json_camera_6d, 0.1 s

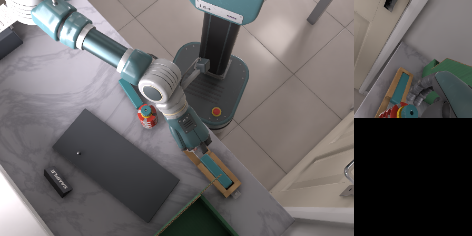R 43 43 858, 1 25 97, 60 77 -20, 34, tips 14 23 124, 24 72 125, 6 71 125, -10 40 65, -22 39 60. Camera 981, -1 -25 -97
{"arm": {"position": [0.043, 0.043, 0.858], "rotation": [0.796, -0.589, 0.137, 0.605, 0.770, -0.204], "gripper": 0.034, "thumb": [0.014, 0.023, 0.124], "index": [0.024, 0.072, 0.125], "middle": [0.006, 0.071, 0.125], "ring": [-0.010, 0.040, 0.065], "little": [-0.022, 0.039, 0.060]}}

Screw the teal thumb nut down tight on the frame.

{"arm": {"position": [0.043, 0.044, 0.858], "rotation": [0.726, -0.670, 0.157, 0.688, 0.700, -0.194], "gripper": 0.033, "thumb": [0.015, 0.024, 0.124], "index": [0.024, 0.072, 0.125], "middle": [0.006, 0.072, 0.125], "ring": [-0.010, 0.040, 0.066], "little": [-0.021, 0.039, 0.059]}}
